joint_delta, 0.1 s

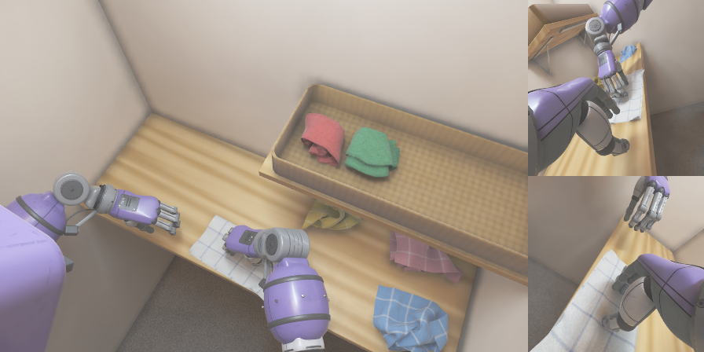R joints 48 14 -42 73 64 -69 -59, 459 5 821, 1 3 -100, 6 100 3, 47, tips 15 16 124, 21 78 126, 4 78 125, -13 79 122. L joints 23 42 -13 96 87 -67 -63, 417 201 883, 8 -22 -97, -34 91 -24, 46, tips 14 -17 124, 21 -77 125, 4 -78 125, -13 -78 122. Torso joints 505. Base. Camera 232 -213 1748, 42 26 -87, 44 -90 -5

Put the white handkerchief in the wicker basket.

R500499500498500501498505t500498500i500502500m500503500r500503500 L500500500500500500500501t500500500i500501500m500501500r500500500 B500500500
